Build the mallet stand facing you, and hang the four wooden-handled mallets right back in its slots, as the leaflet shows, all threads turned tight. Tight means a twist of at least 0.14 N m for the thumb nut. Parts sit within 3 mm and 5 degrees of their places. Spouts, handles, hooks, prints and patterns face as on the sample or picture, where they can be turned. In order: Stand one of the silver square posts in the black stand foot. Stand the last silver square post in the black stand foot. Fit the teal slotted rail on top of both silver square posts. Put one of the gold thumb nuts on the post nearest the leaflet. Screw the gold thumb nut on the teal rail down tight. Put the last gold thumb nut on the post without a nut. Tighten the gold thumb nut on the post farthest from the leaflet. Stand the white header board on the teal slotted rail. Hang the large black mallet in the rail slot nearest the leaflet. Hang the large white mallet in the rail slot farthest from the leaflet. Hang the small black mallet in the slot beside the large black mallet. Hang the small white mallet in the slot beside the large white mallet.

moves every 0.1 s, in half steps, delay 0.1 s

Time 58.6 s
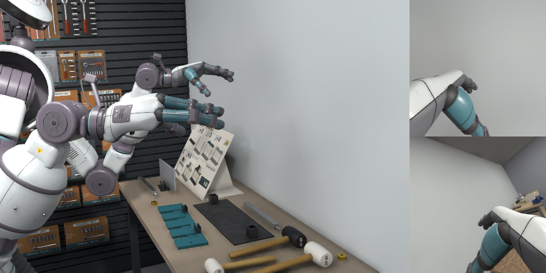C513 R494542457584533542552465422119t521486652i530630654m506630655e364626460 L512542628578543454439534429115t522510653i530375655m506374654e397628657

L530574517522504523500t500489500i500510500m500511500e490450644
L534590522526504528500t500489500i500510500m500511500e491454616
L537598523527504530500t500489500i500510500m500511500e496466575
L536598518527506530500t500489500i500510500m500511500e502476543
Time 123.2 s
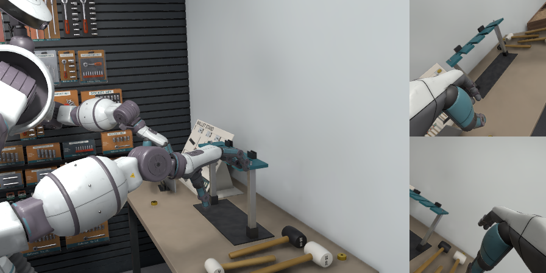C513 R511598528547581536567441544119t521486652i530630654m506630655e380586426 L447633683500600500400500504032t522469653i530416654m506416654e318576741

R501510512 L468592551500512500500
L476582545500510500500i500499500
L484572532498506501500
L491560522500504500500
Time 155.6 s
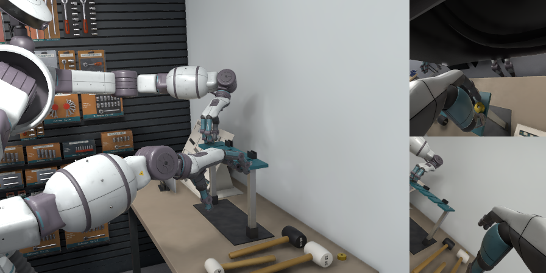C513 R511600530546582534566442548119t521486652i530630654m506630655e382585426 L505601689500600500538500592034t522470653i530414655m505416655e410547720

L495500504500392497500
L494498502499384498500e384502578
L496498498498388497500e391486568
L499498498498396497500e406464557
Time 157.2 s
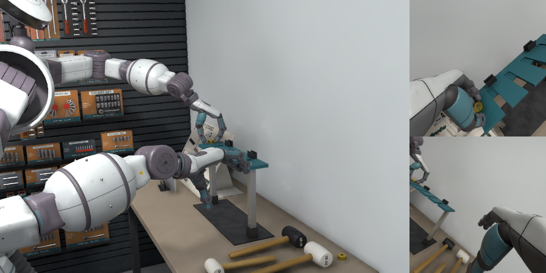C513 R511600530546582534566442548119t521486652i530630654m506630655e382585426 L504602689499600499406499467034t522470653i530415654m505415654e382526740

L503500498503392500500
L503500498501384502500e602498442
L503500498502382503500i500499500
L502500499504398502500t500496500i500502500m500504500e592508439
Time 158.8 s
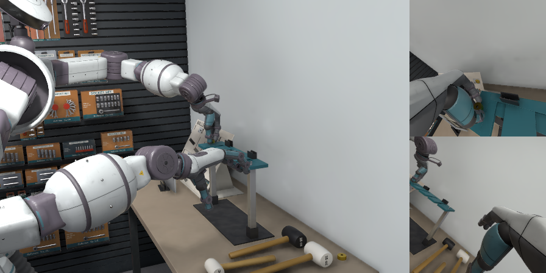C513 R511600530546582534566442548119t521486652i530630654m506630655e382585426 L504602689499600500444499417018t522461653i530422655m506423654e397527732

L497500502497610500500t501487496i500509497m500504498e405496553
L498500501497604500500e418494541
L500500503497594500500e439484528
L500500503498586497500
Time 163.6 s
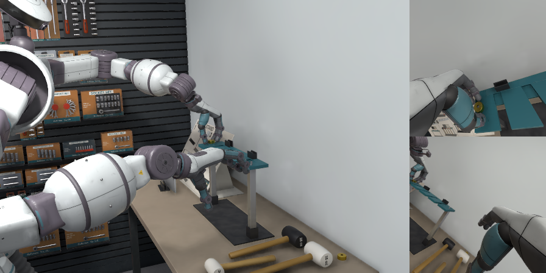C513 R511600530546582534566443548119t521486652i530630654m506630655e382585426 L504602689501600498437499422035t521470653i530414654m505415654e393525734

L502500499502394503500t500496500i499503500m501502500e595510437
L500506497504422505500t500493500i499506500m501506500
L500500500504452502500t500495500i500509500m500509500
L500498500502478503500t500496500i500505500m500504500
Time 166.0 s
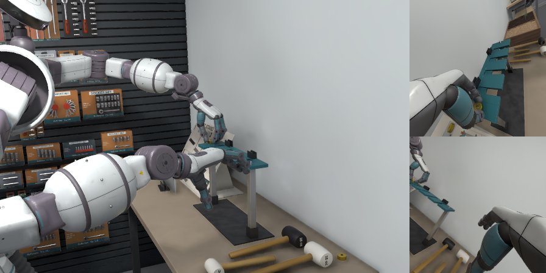C513 R511600530546582534566442548119t521486652i530630654m506630655e382585426 L504602689500600501412500548017t521462653i531424654m505424654e378525742

L502500503498570501500e528594484
L502498503498580501500
L501498502498588501500
L503500500500598503500
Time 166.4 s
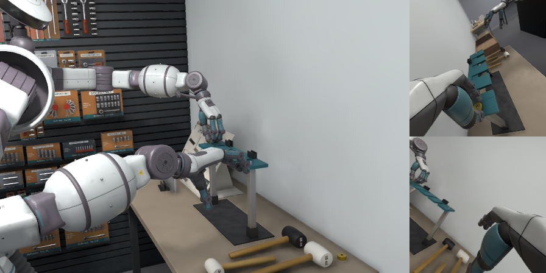C513 R511600530547582534566442548119t521486652i530630654m506630655e382585426 L504602690501600500447500585017t521462653i531424654m505424654e383541739

L503500498501606502500
L503500498501612502500e611500428
L503498498501608502500t501492498i499506498m500502499
L503498500502596503500t500498500i500501500m500501500
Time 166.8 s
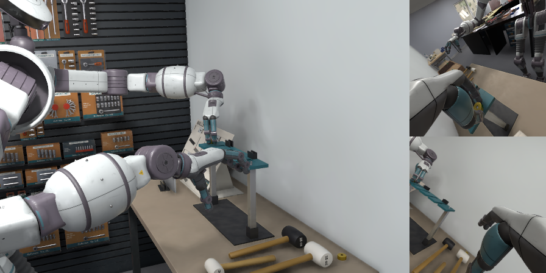C513 R511600530546582534566443548119t521486652i530630654m506630655e382585426 L505602689502600499516501599017t521462653i531424654m505424654e400546728

L502500499502576503500t500501500i500499500m500499500
L500498500502544503500e543486463
Lt500501500i500499500m500498500
Li500499500
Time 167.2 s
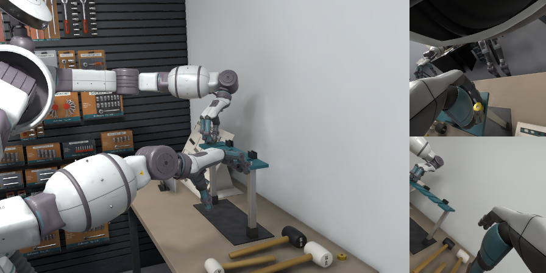C513 R511600530546582534566443548119t521486652i530630654m506630655e382585426 L505602689501600498557501582021t521464653i531422655m505423654e414544717

Lt500503500i500496500m500496500
Lt500506500i500493500m500493501
hold
L502498499501486502500t500503500m500495500
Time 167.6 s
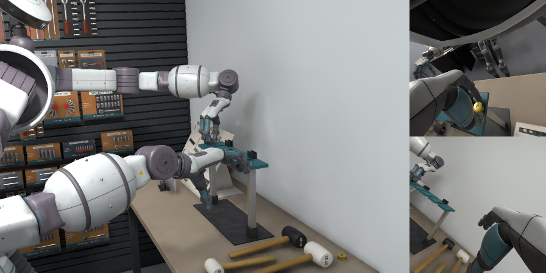C513 R511600530546582534566443548119t521486652i530630654m506630655e382585426 L505602689500600499557500582032t521469653i531416655m505417654e415543717

L500498500501468502500i499499500
L498498501502436499500
L497500502500406497500e411508571
L495498504500388497500
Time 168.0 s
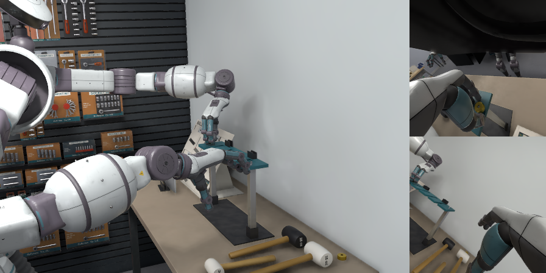C513 R511600530546582534566442548119t521486652i530630654m506630655e382585426 L505602689500600501521499598034t521469653i530415655m505415654e406545724

L494496502499384498500e386494577
L496498498498392497500e394482566
L498498497496402495500e406468555
L500498497496410495500
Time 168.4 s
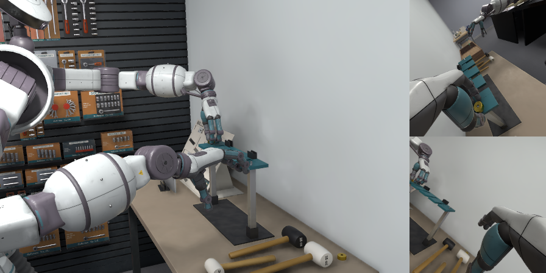C513 R511600530547582534566442548119t521486652i530630654m506630655e382585426 L504602689499600501449498586034t521469653i530415655m505415654e386541737

L499500498498420497500
L499500498499426496500e457466522
L499498498500430497500
L499498498500432497500
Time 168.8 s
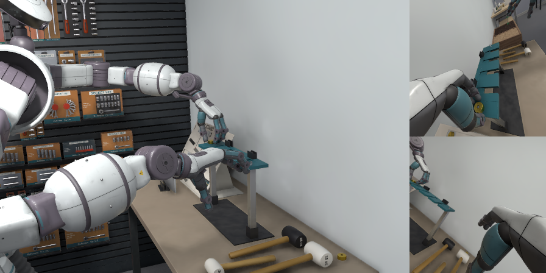C513 R511600530546582534566442548119t521486652i530630654m506630655e382585426 L504602689499600500415499553034t521469653i530415655m505415654e379536741

L500498497499434498500e492462503
L499500498500436497500
L500498500502436499500
L499502498502430499500e517496493
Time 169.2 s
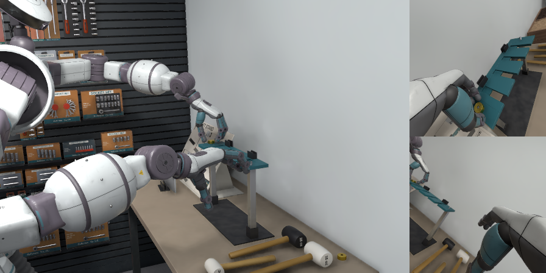C513 R511600530546582534566442548119t521486652i530630654m506630655e382585426 L504602689499600499400499506034t521469653i530415655m505415654e377529742

L502500499502424499500
L502500499502418499500e543498481
L502502499500406500500
L502502499503394500500e582502459
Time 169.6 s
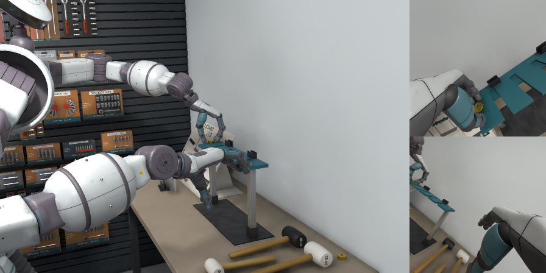C513 R511600530546582534566443548119t521486652i530630654m506630655e382585426 L504602689500600498409499459034t521469653i530415655m505415654e381529740

L503502498503386500500
L503500498504384502500t500499500i500501500e605506437
L502502499502404503500t500495500i500505500m501504500
L500502497502434503500t500492500i500508500m501507500
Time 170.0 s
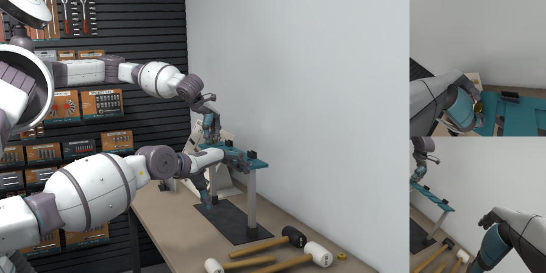C513 R511600530546582534566443548119t521486652i530630654m506630655e382585426 L504602689501600498463498407034t521469653i530415655m505415654e398531731

L500502500502466503500t500495500i500505500m500510501
L498500501502486503500t500496500i500506500m500504500
Lt500501500i501500500m500504500
Lt501497499i500503499m500499499
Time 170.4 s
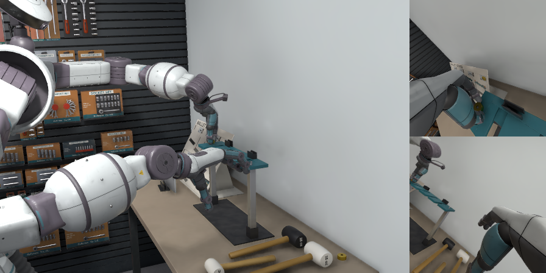C513 R511600530547582534566442548119t521486652i530630654m506630655e382585426 L504602689500600499485499401021t521464653i530422655m506423654e406533725

L499500498t501493498i500505498m500500499
L500500500500512500500t501490497i499507498m500501499
L500500500500538500500e471486521
L498498501500566500500t501490498i500507498
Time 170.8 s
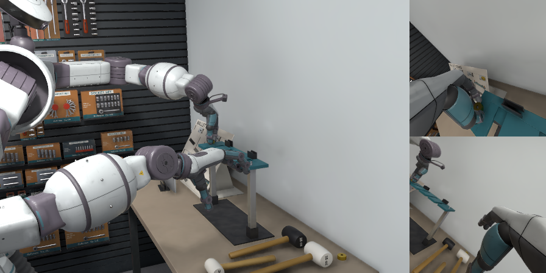C513 R511600530546582534566443548119t521486652i530630654m506630655e382585426 L505603689499600499475499403019t521462652i530422654m506423654e404532727

L496498501500590500500t501490498i500508498e425482550
L497500502499604498500t501489497i500509497m500502499
L497500502499610498500t501488497m500503499e403494554
L497500502497608500500i500510497
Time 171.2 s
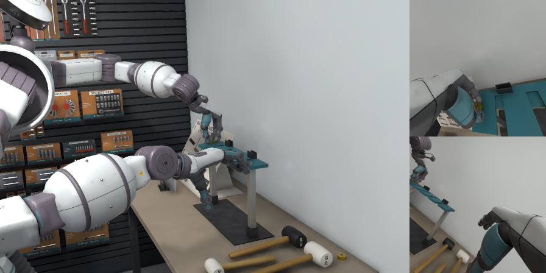C513 R511600530546582534566442548119t521486652i530630654m506630655e382585426 L504603689499600501420499439018t521461653i530422654m506424653e389530737

L498498501497598500500m500503499e429482532
L498500501497588500500
L500500503497578500500e462486516
L501500502497572500500
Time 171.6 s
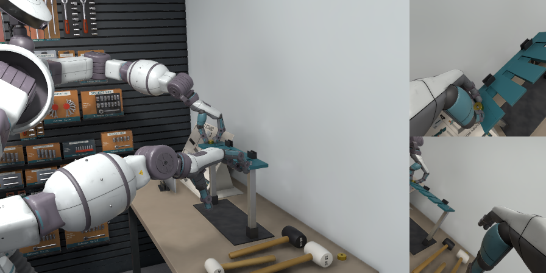C513 R511600530546582534566442548119t521486652i530630654m506630655e382585426 L504602689499600501400499497017t521461653i531422654m506424653e378527741

L501500502497568500500
L501500502497566500500
L501498502497564500500
L501498502497564500500e512550496
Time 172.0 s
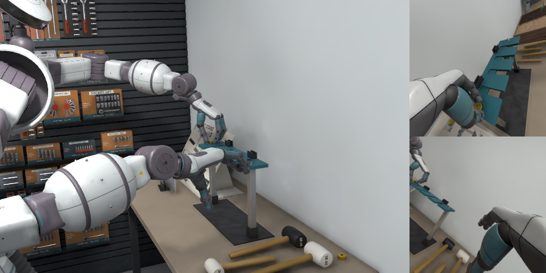C513 R511600530546582534566442548119t521486652i530630654m506630655e382585426 L504602689500600501409499541017t521461653i531423654m506424653e377529742

L503498500498566501500e520576490
L501498502498574501500e533594481
L501498502498584501500
L501500502498594501500
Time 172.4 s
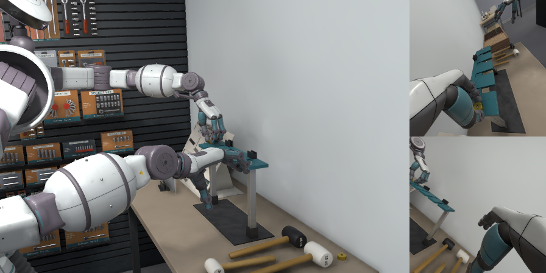C513 R511600530547582534566442548119t521486652i530630654m506630655e382585426 L504602689500600500434500575017t521461653i531422654m506424653e380541740

L504498499500602503500
L503500498500608503500
L503500498500612503500e612498427
L503498498501606502500t501493499i499505499m500502500
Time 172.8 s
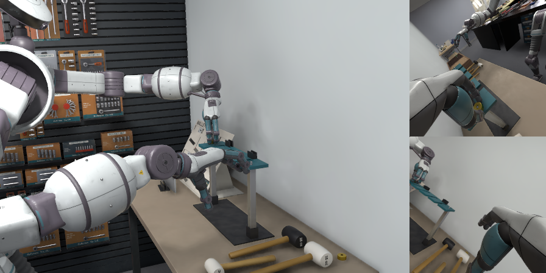C513 R511600530546582534566443548119t521486652i530630654m506630655e382585426 L505602689501600499508501600017t521461653i531422654m506424653e401548727

L503498498502592503500t500499500i500501500m500501500
L502498499502568503500t500501500i500499500m500499500
L499498498502536503500
Lt500501500i500499500m500498500
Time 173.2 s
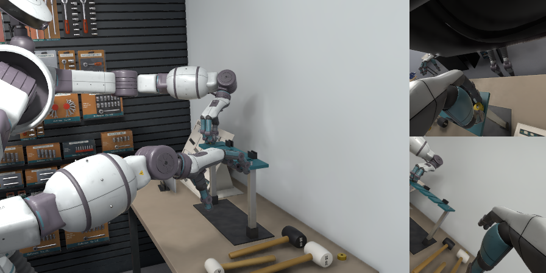C513 R511600530546582534566443548119t521486652i530630654m506630655e382585426 L505602689501600499554501584021t522463653i531421655m506423654e414546717

L498500501i500499500m500498500
Lt500504500i500495500m500495500
Lt500506500i500494500m500494501
L502500499500498500500t500505500i500496500m500494501
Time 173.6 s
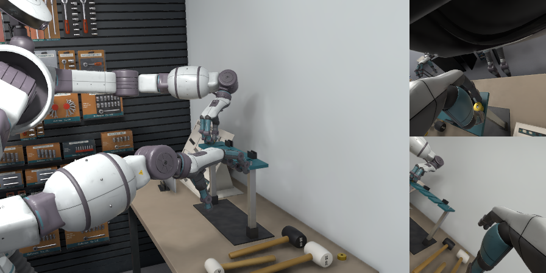C513 R511600530546582534566442548119t521486652i530630654m506630655e382585426 L505602689500600500554500584028t521466653i531417655m506419654e414546717

L500498497500484500500i499498500e488494511
L499496498500464500500
L497496502500430500500
L495500504500400500500e406510572
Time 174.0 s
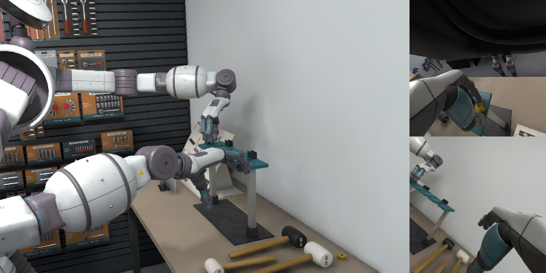C513 R511600530546582534566442548119t521486652i530630654m506630655e382585426 L505601689500600500540500592033t521469653i530415655m506415655e412545719

L495500504499386498500
L497496502499386496500e386494575
L497498500499392496500e395480563
L498498497498400497500e411458551
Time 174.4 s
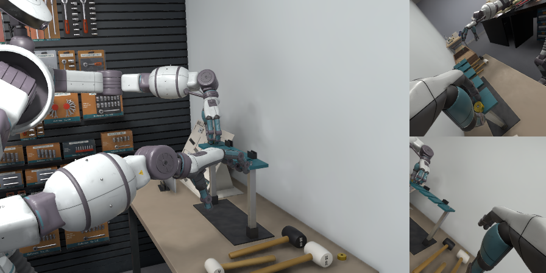C513 R511600530546582534566442548119t521486652i530630654m506630655e382585426 L504602689499600501466498594033t521469653i530415655m506415655e393546733

L499498496496410495500e434432539
L499500496498422497500e453418527
L499498498499430496500
L499498498499436496500e476450511
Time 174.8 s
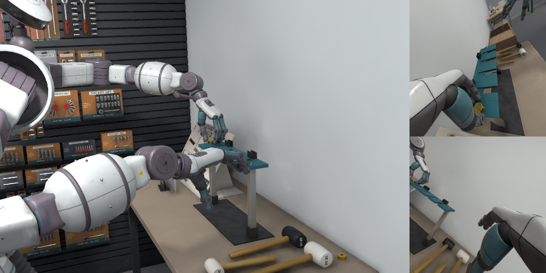C513 R511600530546582534566442548119t521486652i530630654m506630655e382585426 L504602689499600500416499554034t521469653i530415655m506415655e379531741

L498500501500436497500e488452504
L499500498500438500500
L500500497500438500500e503472498
L500500497502436499500
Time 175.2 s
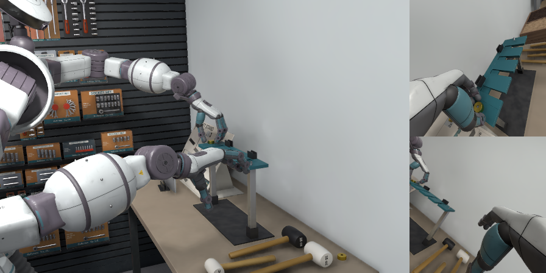C513 R511600530546582534566442548119t521486652i530630654m506630655e382585426 L504602689499600499401499514034t521469653i530415655m506415655e378524742

L502498499502430499500
L502500499502422499500e532496486
L503500500502414499500
L502498499502402499500e569496466
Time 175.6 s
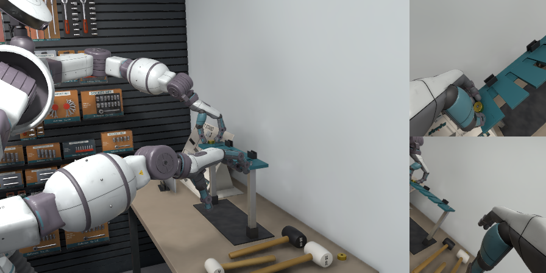C513 R511600530546582534566442548119t521486652i530630654m506630655e382585426 L504602689499600499405499469034t521469653i530415655m506415655e381523740

L502500499503390500500
L503500498503382500500e602502439
L503502498502384503500
L503502498502410503500e583506444
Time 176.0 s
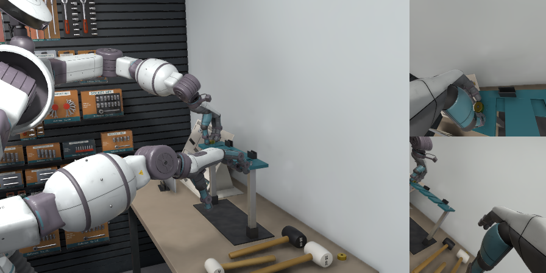C513 R511600530547582534566442548119t521486652i530630654m506630655e382585426 L505602689501600498460499408034t521469653i530415655m506415655e400524729

L499508498504440505500
L498502501502470503500
L498502501502488503500
L498502501
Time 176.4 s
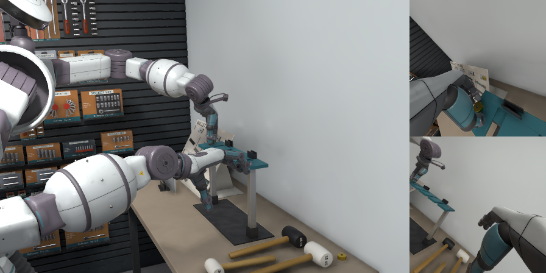C513 R511600530546582534566442548119t521486652i530630654m506630655e382585426 L504603689500600499487499401033t521469653i530415655m506415655e407526724

Lt500497500i500501500m500502500
Lt500494500i500505500m500506500
Lt500490500i500509500m500509500
Lt500493500i500511500m500506500
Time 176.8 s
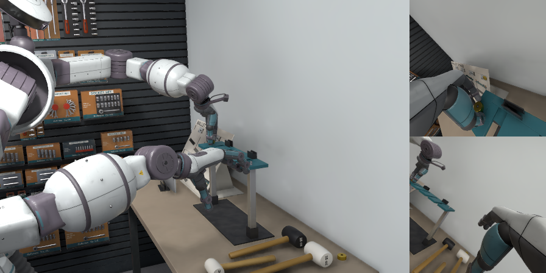C513 R511600530546582534566442548119t521486652i530630654m506630655e382585426 L504602688500600500487500401024t521464653i530419655m506420655e408525724

Li500499500m500506500
Lt501494498i500505498m500502499
Lt502479493i500513495m501506497
Lt504467487i499524491m501509495
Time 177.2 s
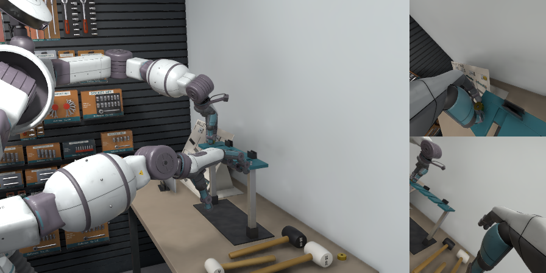C513 R511600530546582534566442548119t521486652i530630654m506630655e382585426 L504602689500600500487500401019t522462653i530420655m505425654e408525724

Lt504464485i499526490m501510495
Li499526490m500511495
hold
hold
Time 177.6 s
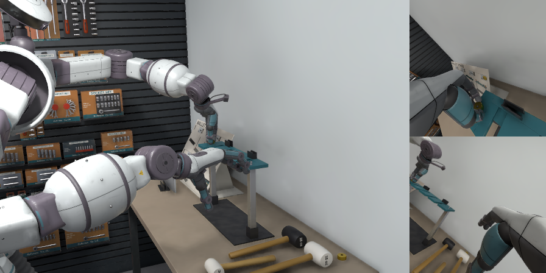C513 R511600530546582534566442548119t521486652i530630654m506630655e382585426 L504603689500600500487500401016t521460653i529421654m505426653e408525724

hold
L500502500500502500500
L500500500500514500500
L500500500498528501500
L500500500498538501500
L498500501499538498500e468490521
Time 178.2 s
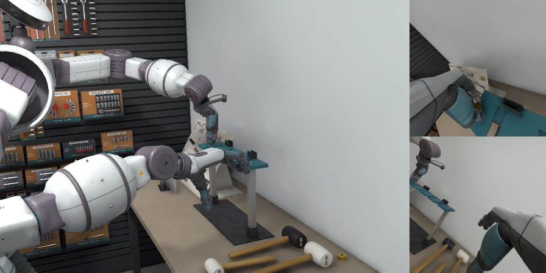C513 R511600530546582534566442548119t521486652i530630654m506630655e382585426 L504603688499600500475500403016t521460653i529421654m505426653e404525726

L498502501499538498500
L497500500500538500500
L499502498498538501500
L500502500498538501500
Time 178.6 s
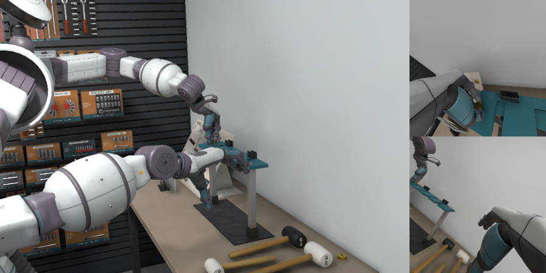C513 R511600530546582534566442548119t521486652i530630654m506630655e382585426 L504603688500600500451500413016t521460653i529421654m505426653e398524731

L498502501497538500500e467496522
L498502501499538498500
L498502501500538500500
L499500498500538500500
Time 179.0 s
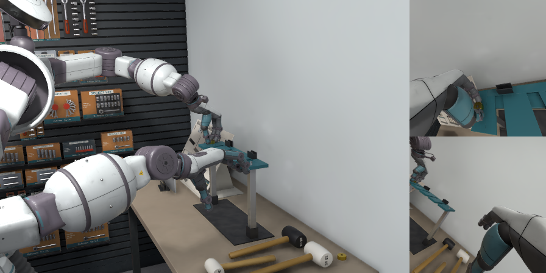C513 R511600530546582534566443548119t521486652i530630654m506630655e382585426 L504603689500600500432500426016t522460653i529421654m505426653e393523734

L498502501498538501500
L498502501498538501500e467498517
L498502501498538501500
L499502498498538501500
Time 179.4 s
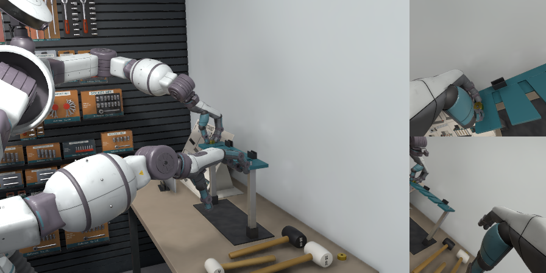C513 R511600530546582534566442548119t521486652i530630654m506630655e382585426 L504603689500600500416500446016t522460653i529421654m505426653e387524737

L498502501498538501500
L498502501498538501500t503466486i500526490m501510496e476498511
L498502501500538500500
L500502500500536500500
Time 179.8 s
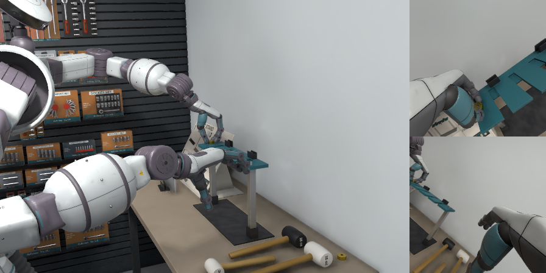C513 R511600530546582534566442548119t521486652i530630654m506630655e382585426 L504603689500600500404500470016t521460653i529421654m505426653e382524740

L500502500498538501500
L498502501498536501500t504467487i500525491m501509496
L498502501498524501500
hold
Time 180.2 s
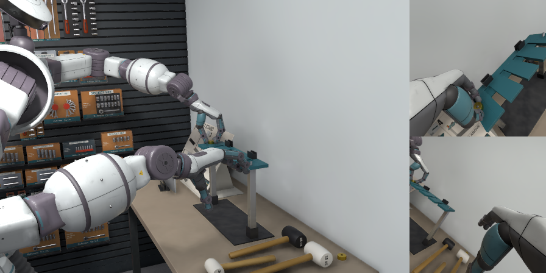C513 R511600530546582534566442548119t521486652i530630654m506630655e382585426 L504603689500600500400500498016t521460653i529421654m505425654e378524742

hold
hold
Lt502483495i500513496m501505498
L500500500t500499500i500500501m500501500
